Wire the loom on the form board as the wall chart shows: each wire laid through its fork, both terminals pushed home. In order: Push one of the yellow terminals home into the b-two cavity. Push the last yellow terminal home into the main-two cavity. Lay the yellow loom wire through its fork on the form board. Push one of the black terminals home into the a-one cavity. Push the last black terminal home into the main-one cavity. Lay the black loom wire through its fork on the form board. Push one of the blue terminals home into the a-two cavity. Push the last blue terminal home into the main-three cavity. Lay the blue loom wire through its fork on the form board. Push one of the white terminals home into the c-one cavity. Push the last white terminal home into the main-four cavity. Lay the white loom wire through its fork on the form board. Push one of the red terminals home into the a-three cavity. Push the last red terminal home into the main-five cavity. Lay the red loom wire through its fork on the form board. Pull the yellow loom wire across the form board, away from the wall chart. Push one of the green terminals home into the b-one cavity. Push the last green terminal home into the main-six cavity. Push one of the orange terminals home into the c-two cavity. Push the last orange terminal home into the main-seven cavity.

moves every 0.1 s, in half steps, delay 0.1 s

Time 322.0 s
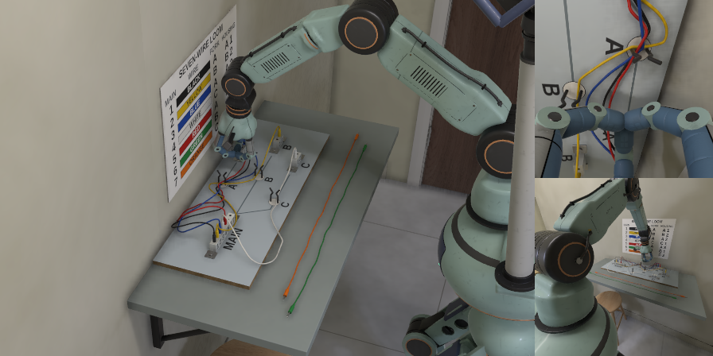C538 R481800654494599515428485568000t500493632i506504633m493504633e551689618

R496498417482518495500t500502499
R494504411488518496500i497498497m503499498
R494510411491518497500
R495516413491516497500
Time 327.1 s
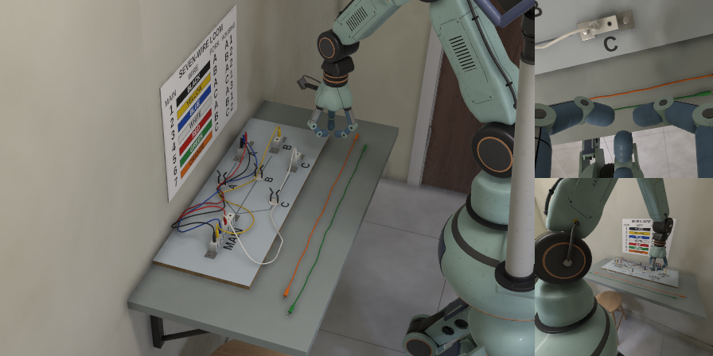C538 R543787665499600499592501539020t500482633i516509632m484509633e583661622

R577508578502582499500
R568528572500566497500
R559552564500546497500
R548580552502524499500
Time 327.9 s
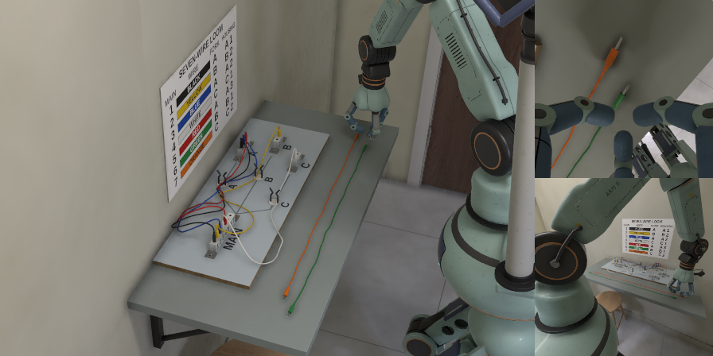C538 R568806691500600499595500468020t500482633i516509632m484509633e587674644

hold
R499504498500500500500
R497524492500502500500
R494546485
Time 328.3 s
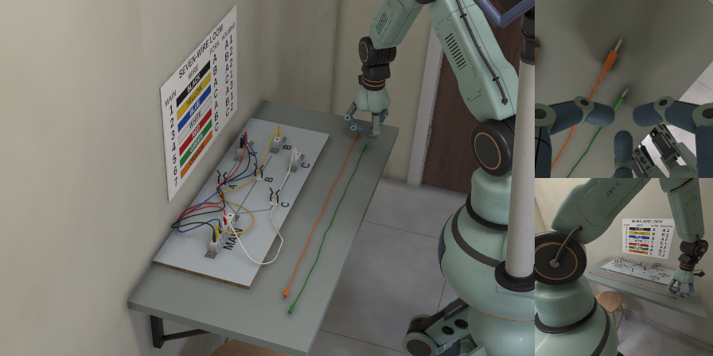C538 R568807691500600500595500468020t500482633i516509632m484509633e587674644

R494546487500502500500
R497534492
R500526497
R502520499
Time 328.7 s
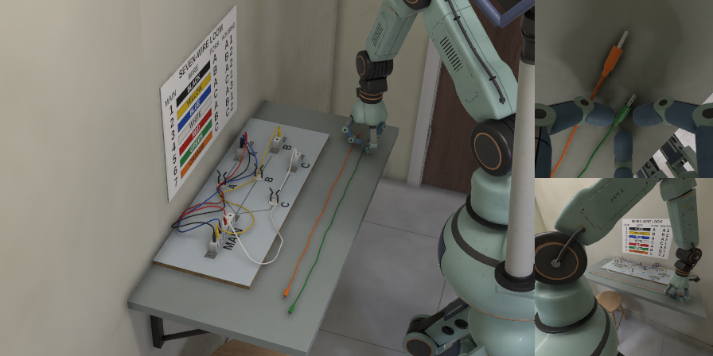C538 R567816689500600500594500467020t500482633i516509632m484509633e584679648

R500510500
hold
hold
Rt500504500i496498500m504498500
hold
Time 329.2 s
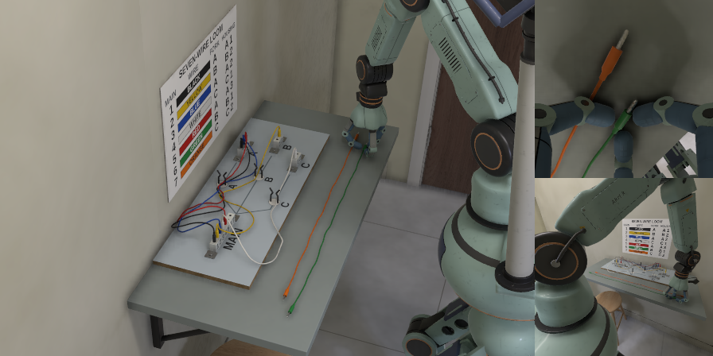C538 R567818689500600500594500467020t500482632i516509632m484509632e584680649

Rt500504500m504498500
Rt500504501i496498501m504498501
Rt500499501m504498501
Ri501501500m504498500
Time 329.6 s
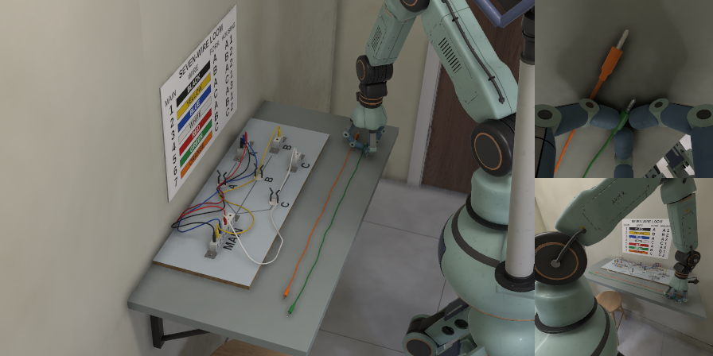C538 R567818689500600500594500467011t500487632i512507632m489507632e584680649

Ri502501500m505497500
Rt500501499i499499499m501499499
Rt500503499i495497498m503498498
Rt500504498i494496497m503498497
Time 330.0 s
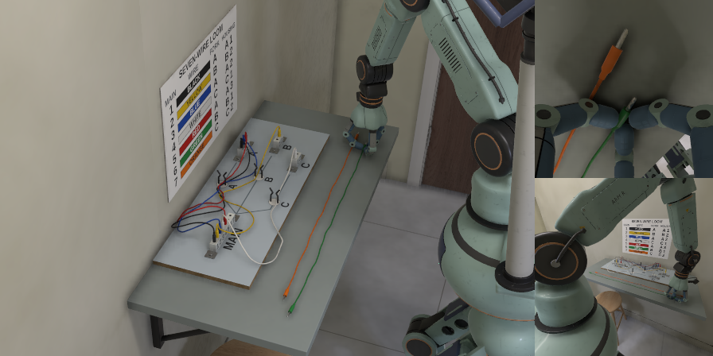C538 R567818689500600500594500467009t500486632i512507632m492505632e584680649

R498496501499496498500i496497498
R497482500500490497500i498498499
R489474498500474493500m503497498
R479478498497452485500t500505498i497497498m503496497
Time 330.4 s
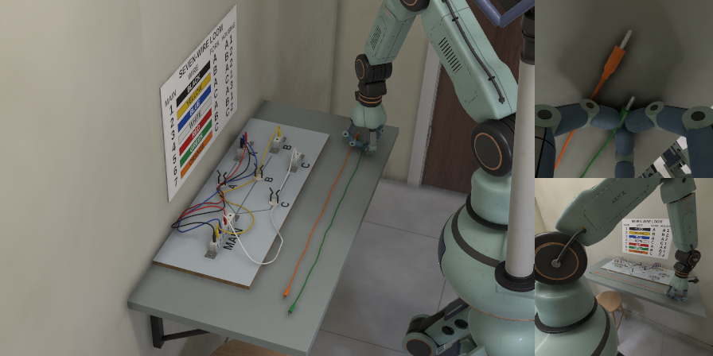C538 R567816689501600500595499470005t500487632i508506631m493505632e584680648

R471486496495434482500m504496496
R466490497494422477500t500506497i496496497m505495496
R465492495493416476500
R465494495488418476500
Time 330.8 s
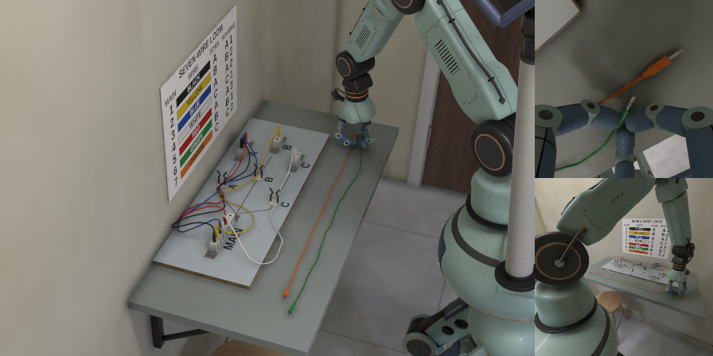C538 R561813688514599501597486518005t500487632i508506632m493505632e578680644

R463494496483418475500
R463494496479418473500
R466498497480424475500
R469502497482436478500
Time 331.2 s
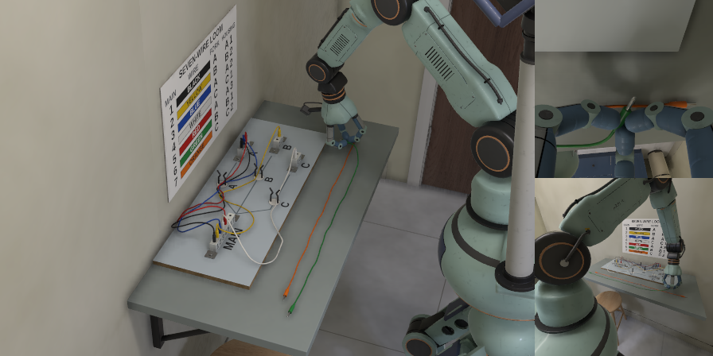C538 R553811687532595504563476574004t500488632i508506632m493505632e569686642

R473510499487454485500
R477520502491474491500i496495496m504494495
R481520504495488496500
R482508505
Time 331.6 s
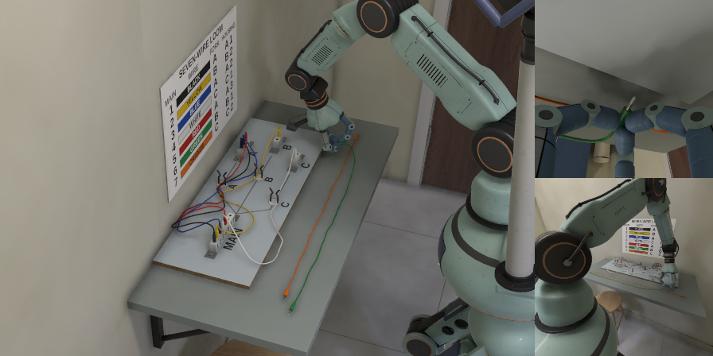C538 R547813687541591508529479593004t500488632i508506632m493505632e563692641

R481498504501500504500
R483496500501498509500t500504498i498496498m504495496
R481492501498496518500t500505497i496495496m506496495
R481490501493494529500t500506497i496495496m507496496
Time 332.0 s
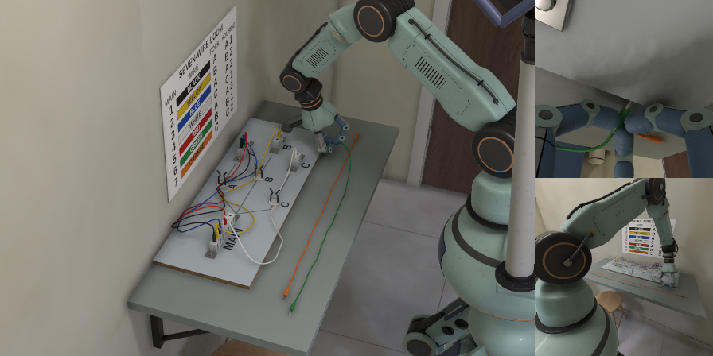C538 R544814688539592508527480594005t500487633i506506631m492504632e562694641

R487490502491492536500
R490488507490490538500m507496495
R491488511491490536500t500504497i499500499m505497496
R489490512492492530500t500503498i500501500m504497496
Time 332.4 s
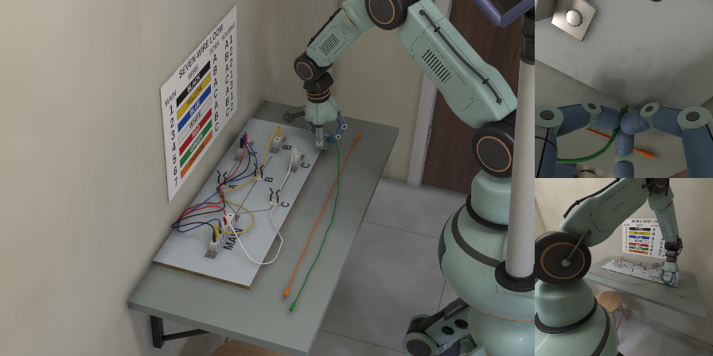C538 R540811688515599504525492597002t500488633i505502630m492506633e569686641

R491478509495494521500i499500499m505496496
R496454505497496509500i498499499
R498452501t500504498
R500476500
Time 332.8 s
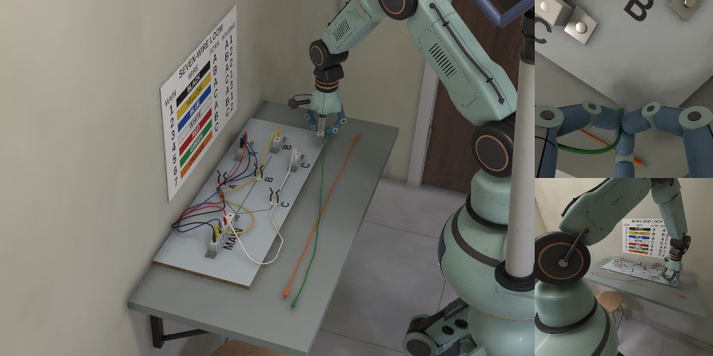C538 R538805690500600501521500598003t500488632i506503630m492505632e574681641

hold
hold
hold
hold
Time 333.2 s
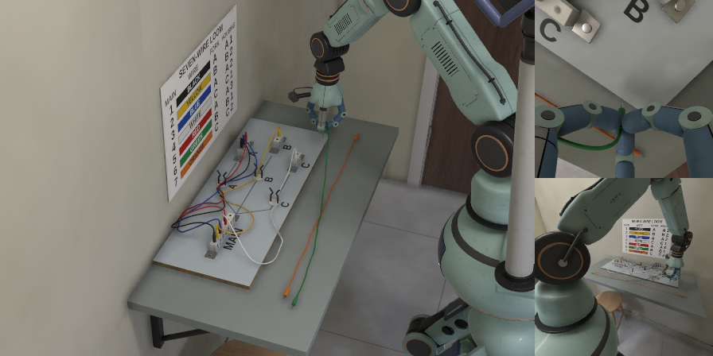C538 R538802690500600500521500598003t500489632i506504630m492506633e575679641

hold
hold
hold
hold
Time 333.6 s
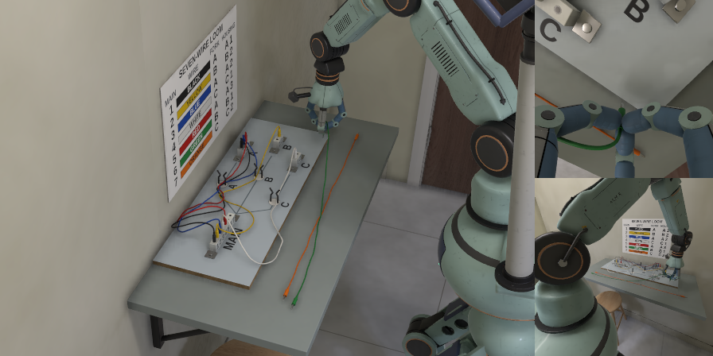C538 R538802690500600500521500598003t500489632i506504630m492506633e575679641

hold
hold
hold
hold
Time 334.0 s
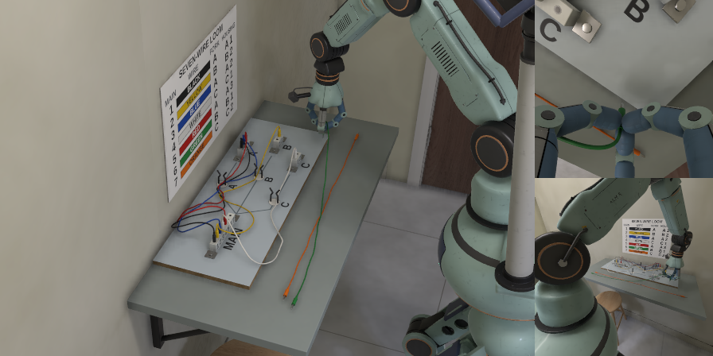C538 R538802690500600500521500598003t500489632i506504630m492506633e575679641

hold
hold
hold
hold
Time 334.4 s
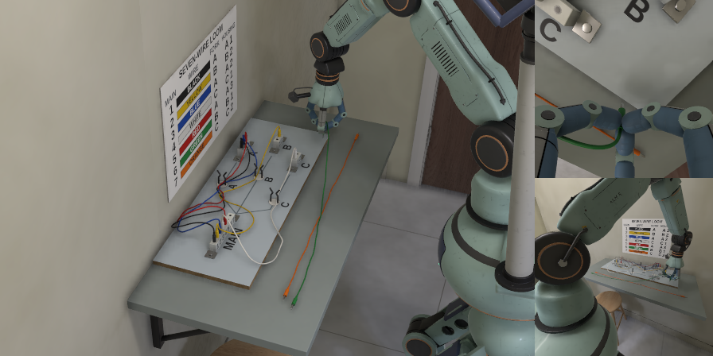C538 R538802690500600500521500598003t500489632i506504630m492506633e575679641

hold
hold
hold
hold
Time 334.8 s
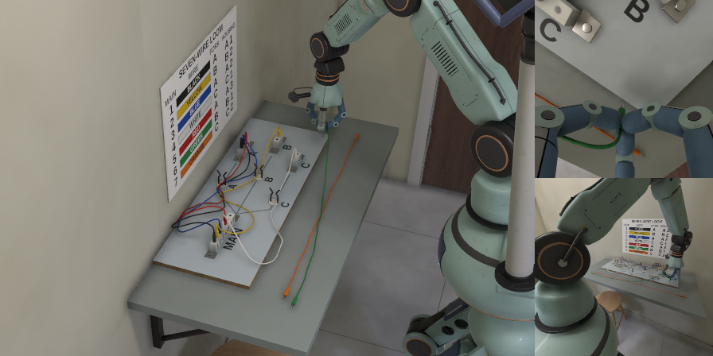C538 R538802690500600500521500598003t500489632i506504630m492506633e575679641

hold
R486452498
R469406495500502500500
R453402489500506500500m506496496
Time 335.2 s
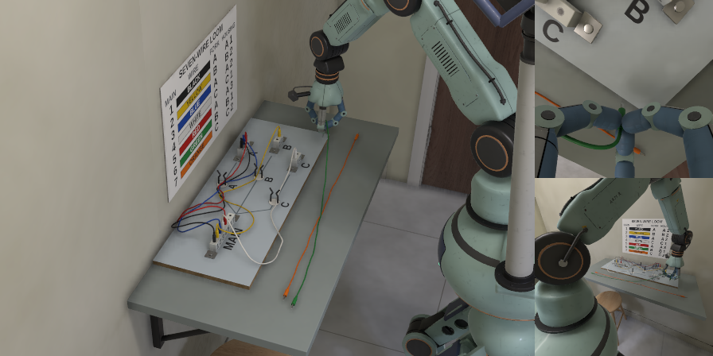C538 R537799690500600500521500598003t500489632i506504631m492506633e576677639

R440426484500514500500t500504497i496498498m506495495
R415456476500526503500t500505497i495497497m507495495
R402484471501536504500
R407510475501534504500
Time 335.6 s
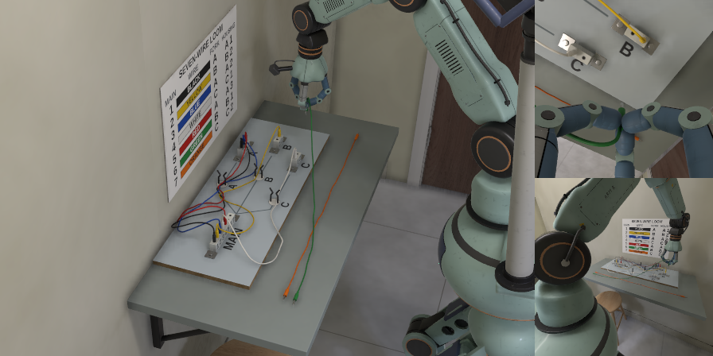C538 R523782686499600500532500595003t500489632i506503631m492506633e574673633

R423528488501528504500t500506496m508494494
R452550509500516503500
R477564523500506503500
R494544519501502502500
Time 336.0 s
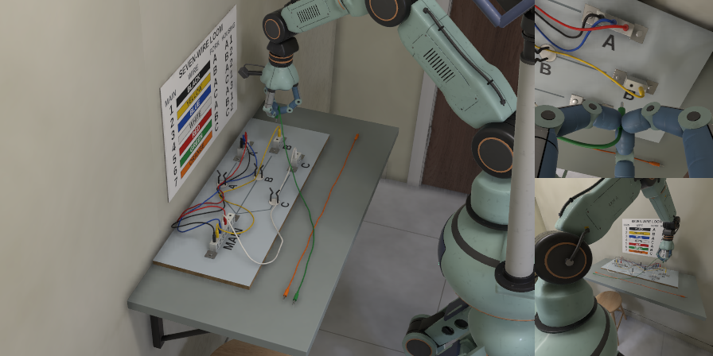C538 R506787683497600501551501586002t500489633i506503631m493505633e565682634

R499516508
hold
hold
R505516504
